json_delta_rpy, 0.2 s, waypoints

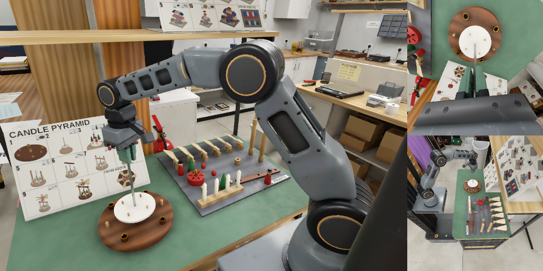R 484 314 257, 0 0 -100, -57 82 0, 8. Base. Camera -103 389 622, 78 -42 -47, -47 -88 2

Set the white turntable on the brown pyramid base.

{"arm": {"position": {"x": 0.2, "y": 0.1, "z": -3.0}, "rotation": {"roll": 0.0, "pitch": 0.1, "yaw": 0.0}, "grip": 0.00}}
